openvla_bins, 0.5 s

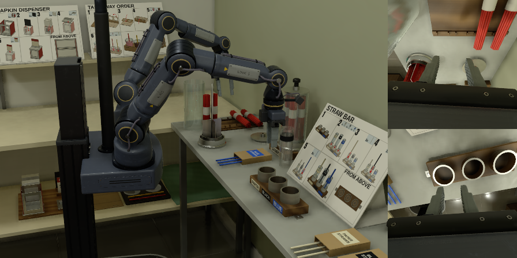R 264 43 1740, 1 94 33, 19 32 -93, 30. L 147 -165 2361, 11 99 6, 97 -12 22, 46. Base. Camera 799, 0 -94 -33

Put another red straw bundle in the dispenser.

128 128 128 128 128 128 69 171 158 198 117 114 129 108 128 128 128
